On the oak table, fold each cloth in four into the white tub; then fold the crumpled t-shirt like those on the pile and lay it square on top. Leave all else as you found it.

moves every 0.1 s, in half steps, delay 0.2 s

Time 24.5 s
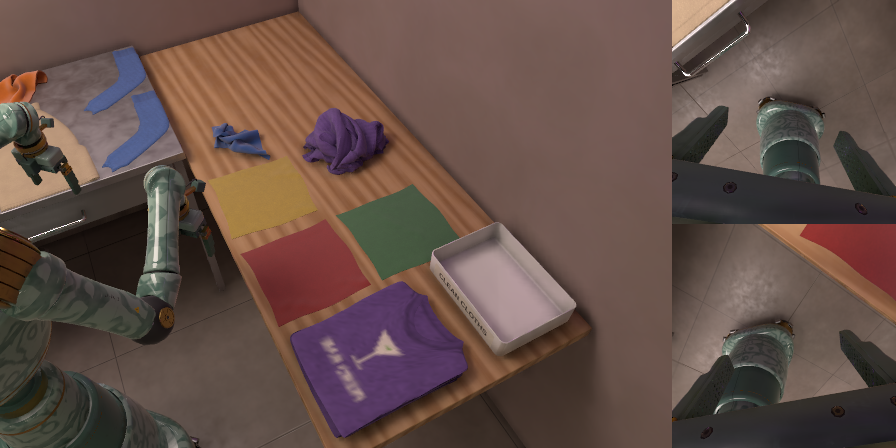C550 R402758449499600500595500470110e404724381 L313745492500600500595500470110e253709456

hold
B500500497
B500500489
B500500477
B500500465
B500500454
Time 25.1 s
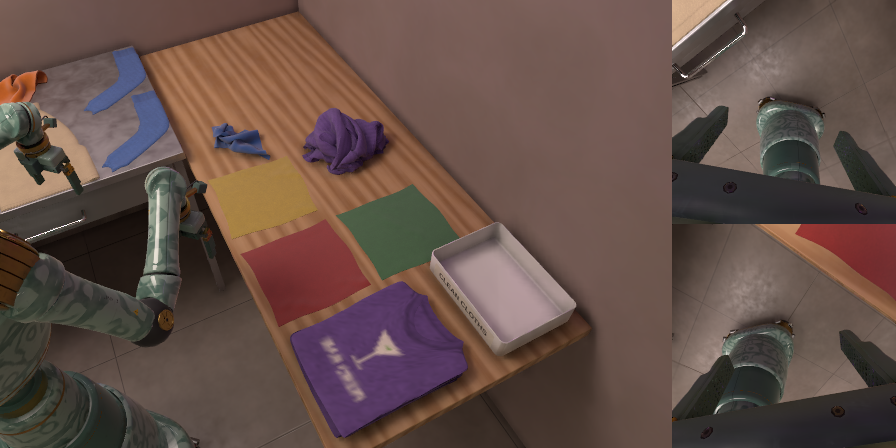C550 R404758448499600500595500468110e405724380 L316745492500600500595500468110e255709457

B500500445
B500500436
B500500429
B500500424
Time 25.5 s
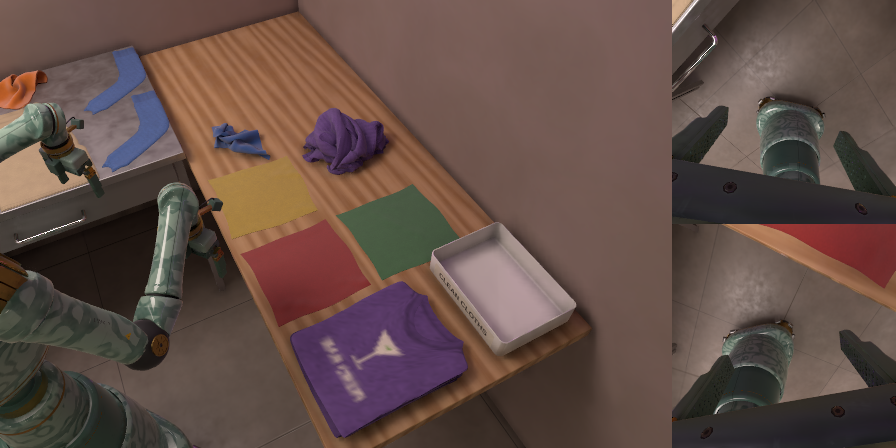C550 R413758434499600500589501455110e405724368 L332745490500600500589500455110e266709464

B500500421
B500500420
B500500419
B500500421
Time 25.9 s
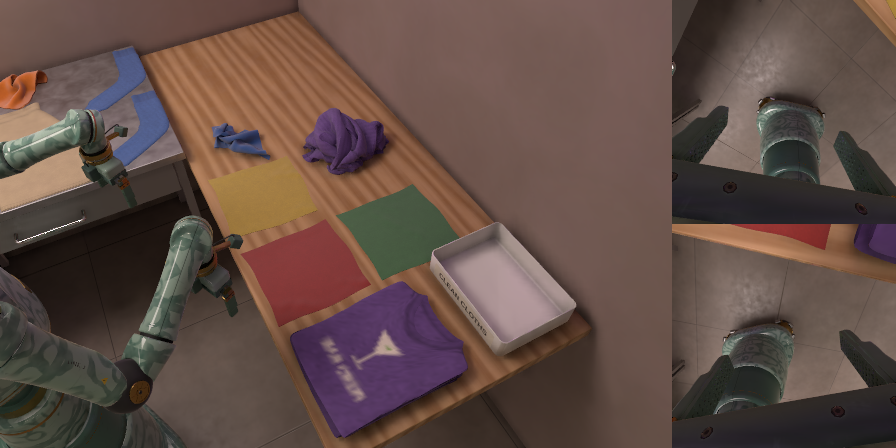C550 R424758410499600500577501436110e401724348 L358745483500600500577500436110e286709472

B500500426
B500500431
B500500438
B500500447
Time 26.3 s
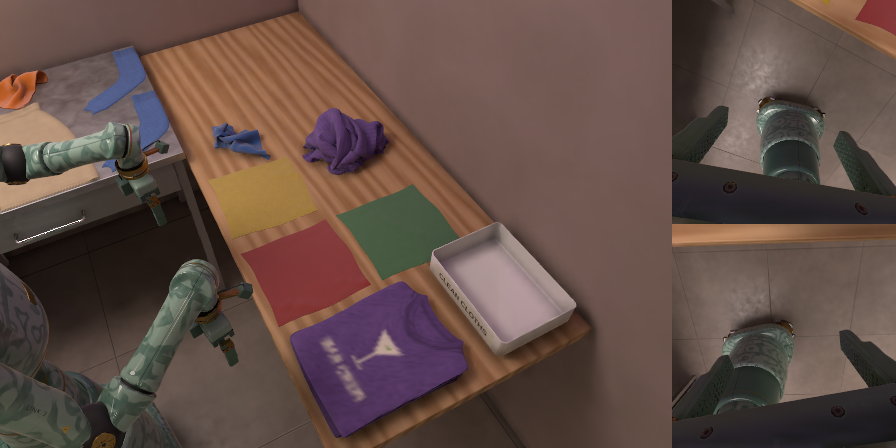C550 R430758384499600500561501420110e393724329 L381745470499600500561500420110e309709475

B500500458
B500500468
B500500480
B500500491
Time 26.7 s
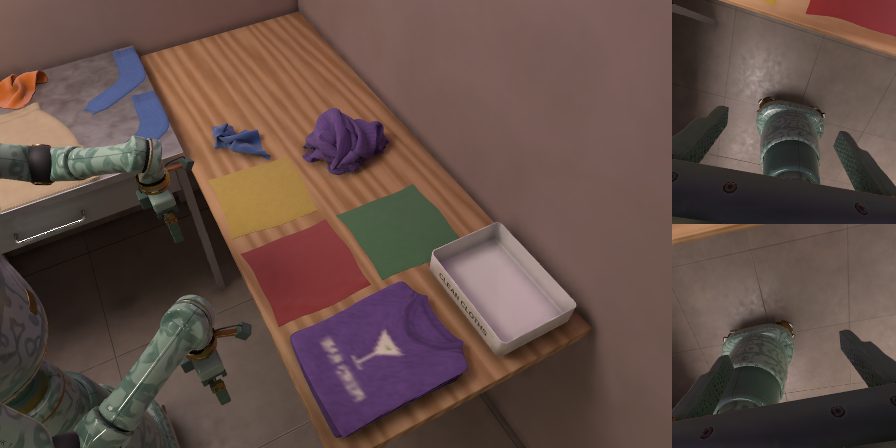C550 R430758367499600500548501412110e385724316 L394745459499600500548500412110e325709475

B502500498
B504500500
B507501501
L500500500 B511502501
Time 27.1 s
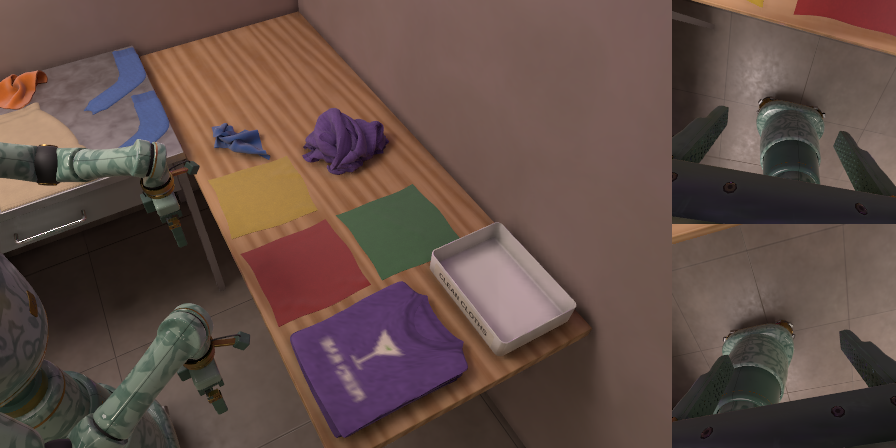C550 R430758364499600500546501411110e383724314 L397745457500600500546500411110e330709474

B514502500
B517502500
B519502500
B522502500
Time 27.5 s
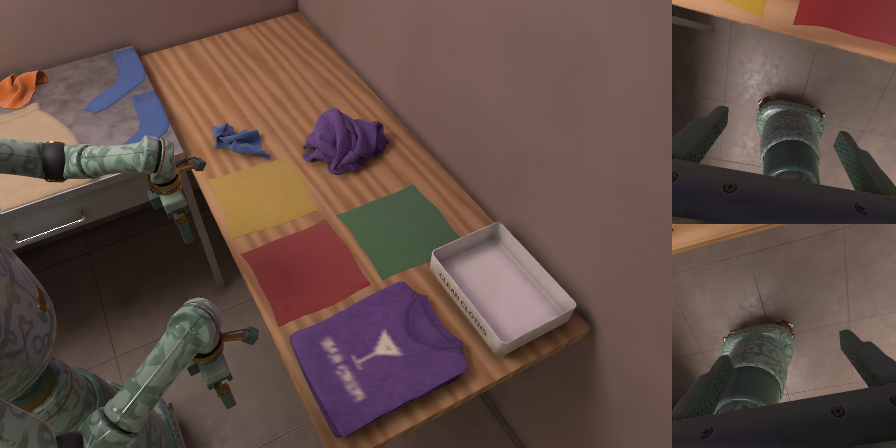C550 R434758367499600500546500411110e386724316 L401745460500600500546500411110e333709477

R498498499 B524503500
B526503500
B528503500
B529504500
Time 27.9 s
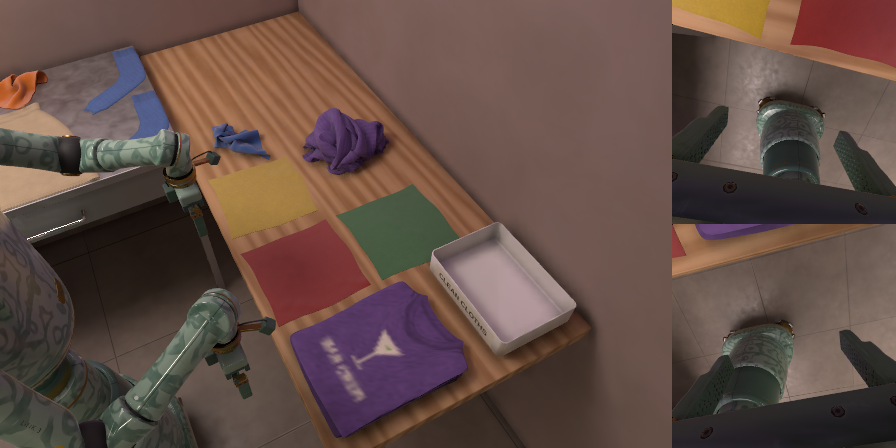C550 R441758371499600500546501411110e394724321 L407745464500600500546500411110e340709482

B530504500
B531504500
B532504500
B532504499
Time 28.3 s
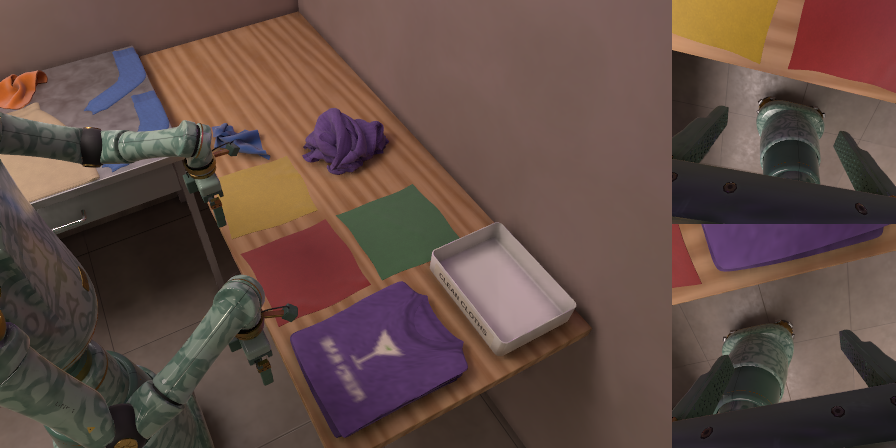C550 R452758379499600500546501411110e404724328 L419745472500600500546500411110e350709488

B531503499
B530503500
B529504500
B527504500
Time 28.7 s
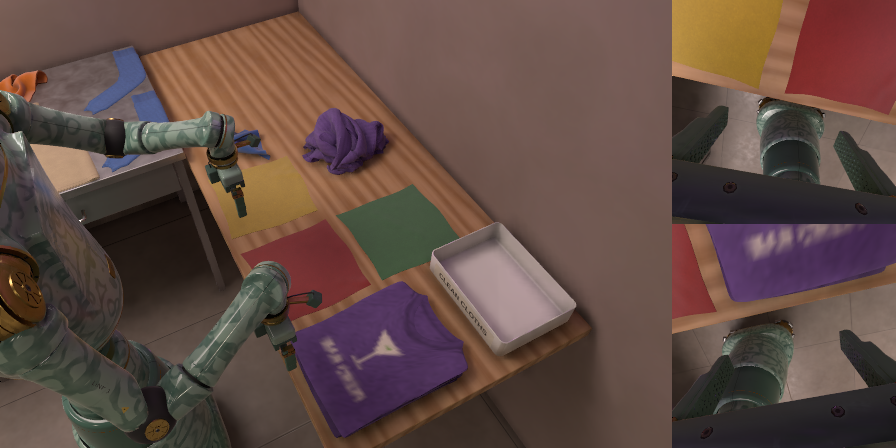C550 R463758386499600500546501411110e415724335 L430746479499600500546500411110e362709496

B526503500
B525503500
B523503500
B519502500
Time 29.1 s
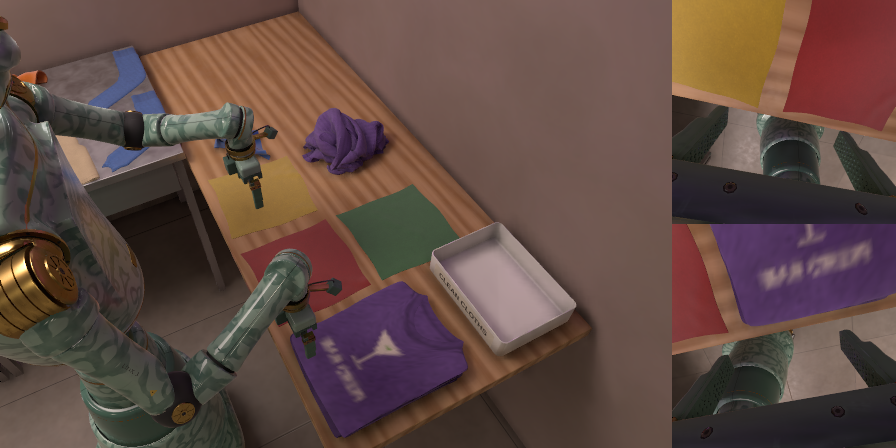C550 R471758392499600500546500411110e424724342 L439746485499600500546500411110e371709502

B516502500
B514502500
B511501500
B508500500
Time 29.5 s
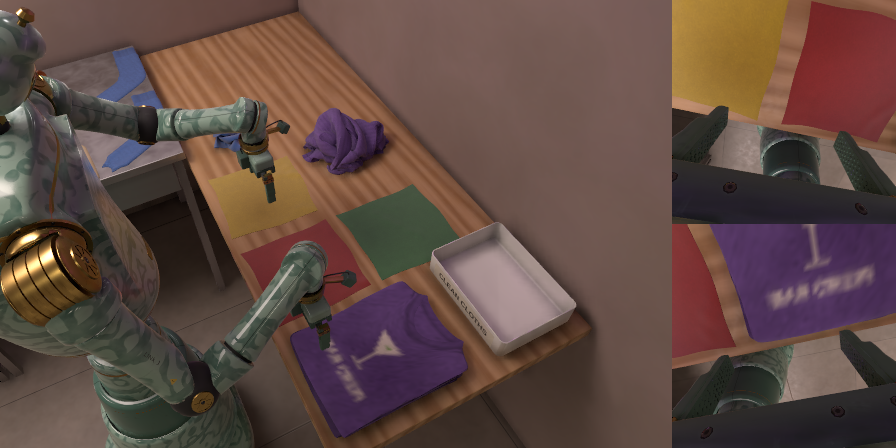C550 R479758397499600500546501411110e432724347 L446745490499600500546500411110e378709507

B505500500
hold
hold
hold
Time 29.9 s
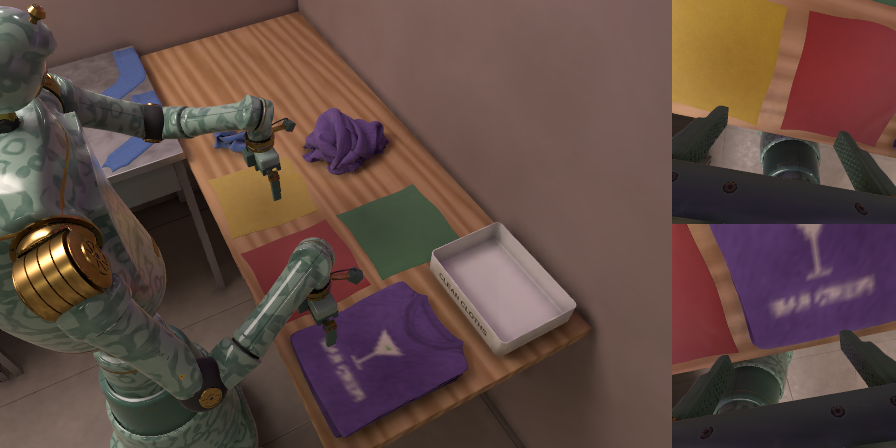C550 R482758399499600500546501411110e435724349 L449746492499600500546500411110e382709509

hold
R491496509500486500495 L493500495500514500495
R481492516500470500490 L486500488500528500490
R479490519500464500500 L481500485500536500500e490500510
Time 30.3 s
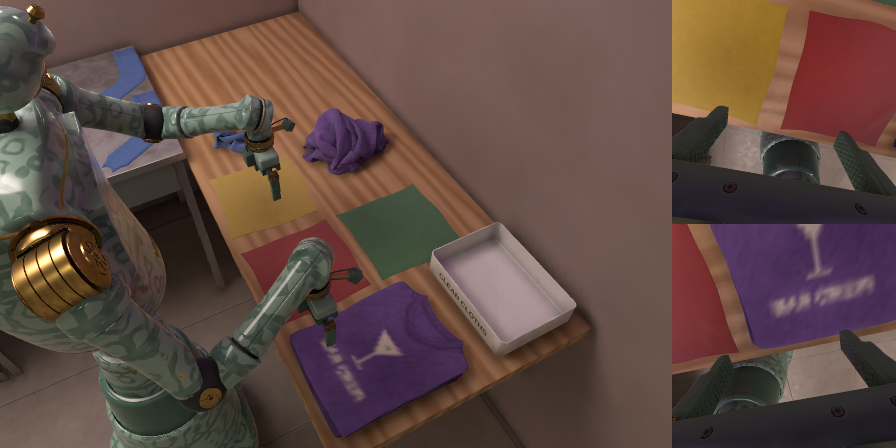C550 R482758399499600500546501411110e435724349 L449745492499600500546500411110e382709509

R479490519500464500495 L480500486500536500495e491494516
R479490519500464500500 L484500489500536500500e491494513
R479490519500464500495 L485500487500534500495e491500506
R479490519500464500500 L483500486500534500500e490506500
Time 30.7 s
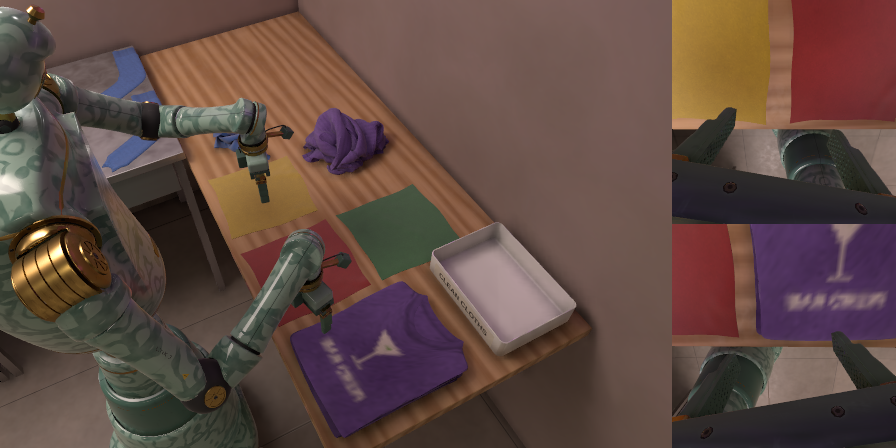C550 R477756403499600500568501427095e437723348 L445746489500600500521500402095e380709511

R478490521500464500495 L483500486500536500495e491506499
R479490519500464500500 L483500486500536500500
R479490519500466500495 L482500487500534500495
R479490519500466500500 L482500487499534502500
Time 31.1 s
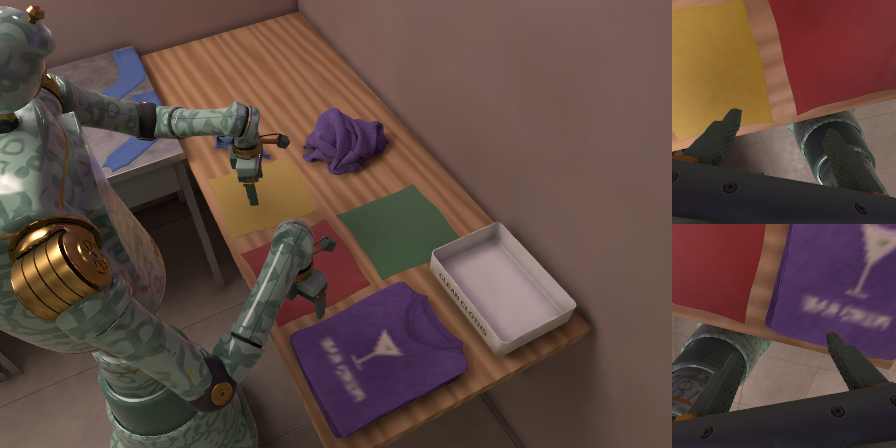C550 R473754407500600500585500447085e439721347 L442746486500600500495500400085e377709512

R479490519500464500495 L483500486499534502495
R479490519500464500500 L483500486500534500500
R479490519500464500495 L483500486500536500495e493496510
R478490521502464501500 L483500486500536500500
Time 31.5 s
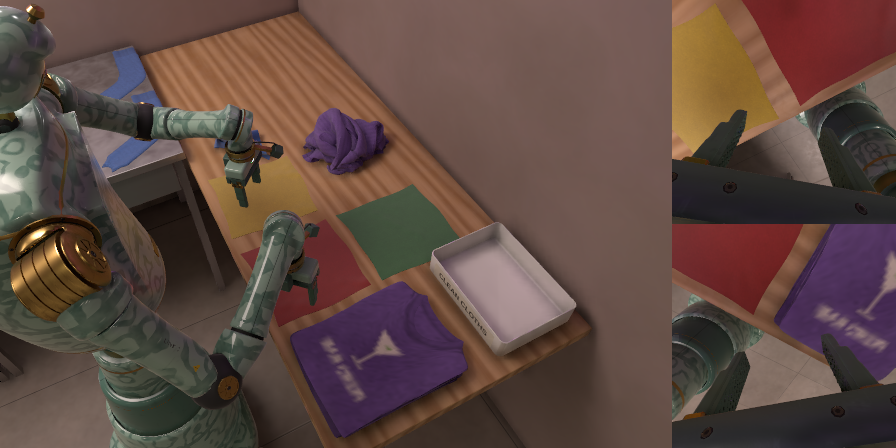C550 R468752411500600500596500471075e442719348 L438746483500600500470500405075e376710512

R478490521502464501495 L484500489500534500495
R480490522500466500500 L483500486500534500500
R479490519500466500495 L483500486500534500495
R479490519500464500500 L482500487500534500500
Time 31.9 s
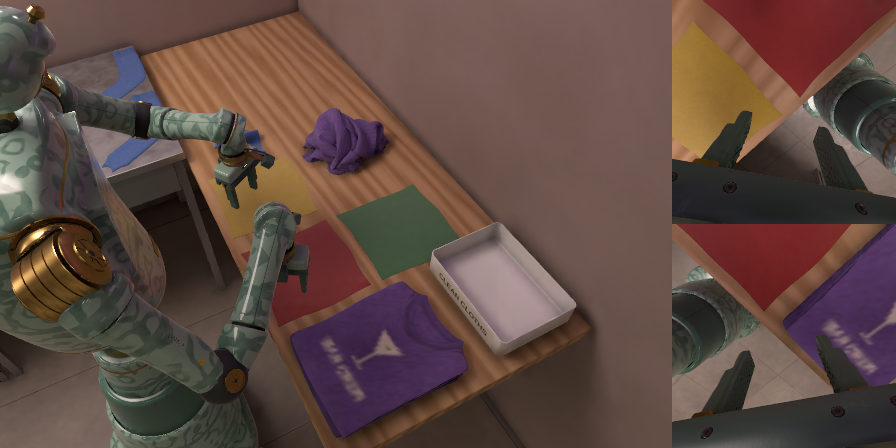C550 R464750416500600500600500497065e445718350 L435746480500600500447500415065e374710513

R479490519500464500495 L482500487500536500495
R478490521500464500500 L485500487500536500500
R478490521500464500495e503498519 L485500487500534500495e497494508
R479490519500464500500e503498519 L483500486500534500500
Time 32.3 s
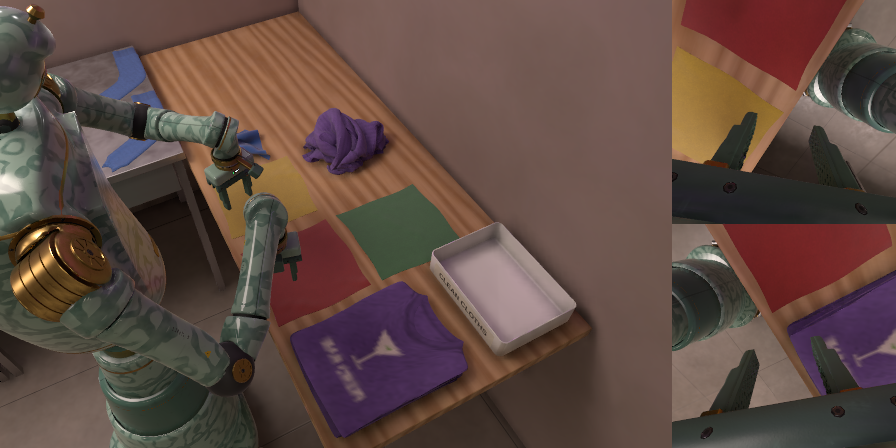C550 R460748420500600500597500523055e447716352 L431746477500600500426500432055e372711514

R480492518500468500500 L484500489500532500500
R488494511500480500500 L489500492500520500500
hold
R500498500
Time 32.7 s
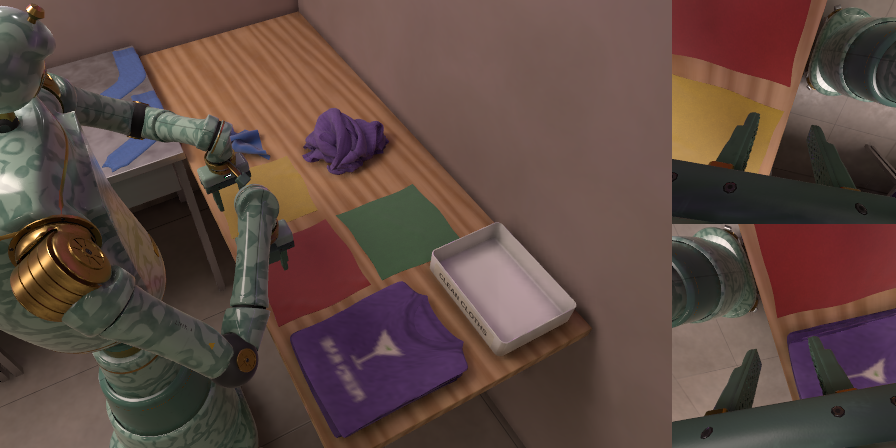C550 R455746424500600500589500546050e449715356 L428746475500600500413500451050e371710514

L500500500
R500500500
R500506500e492514504 L500508500e509488519
R500520500499500502500e483534510 L500520500e518482534
R500534500e482552512 L499532502499500502500e520488541
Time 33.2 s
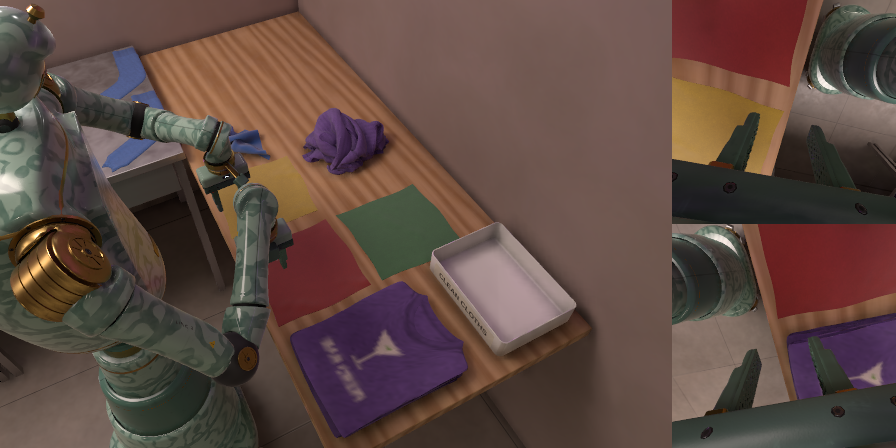C550 R455746424500600500588500547050e449715356 L428746475500600500412500452050e371710514

R499544502e483560510 L500542500e519500535
R497554500e480564508 L500554500e517512529
R498556499e482560505 L498554499e514518522
R500548500e494550501 L498546499e512522518
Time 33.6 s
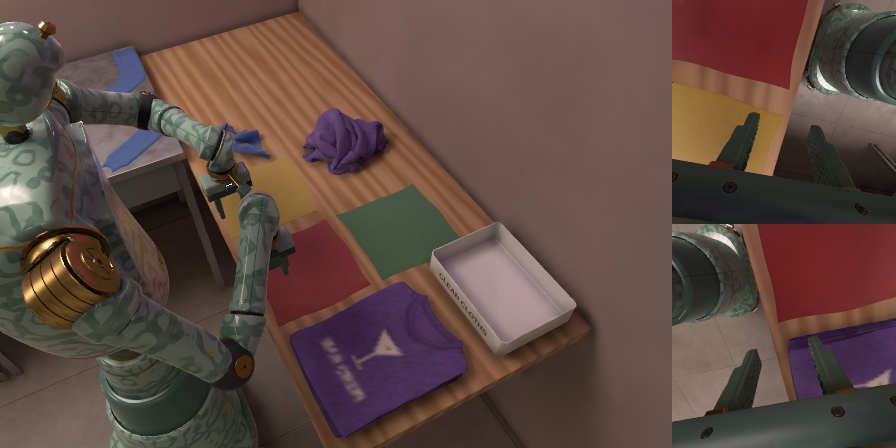C550 R455754424499600500588501547050e445725358 L428754475500600500412500452050e374709522

R500542500e504544501 L500542500e511524515
R500540500e508542499 L499542502e512526514
R500542500e510544497 L497542500e512528514
R500542500e511542498 L498540499e515528513
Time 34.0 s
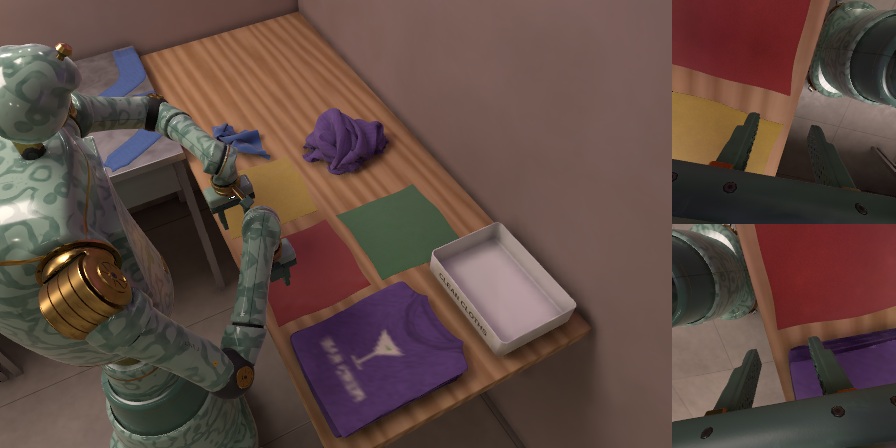C550 R455764424499600500588501547050e444736359 L428763475500600500412500452050e377713526

R498542499e510544497 L500542500e515528513
R498544499e510544497 L500544500e515528513
R500544500e508544499 L500544500e516528511
R500538500e511540498 L500538500e516526511
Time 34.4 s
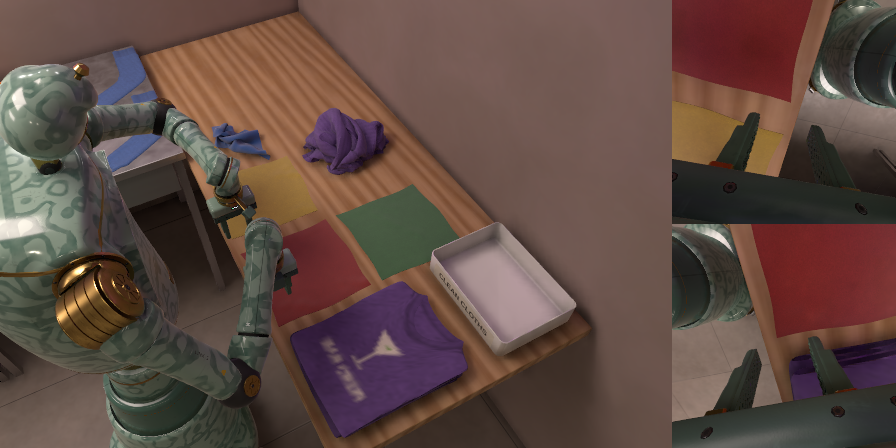C550 R455774424500600500588500547050e445745359 L428774475500600500412500452050e379719528

R500536500e514540498 L498536499e518522513
R500530500e523534499 L500528500e521516515
R500518500e520524499 L500518500e520504514
Re510510500 Le511494508
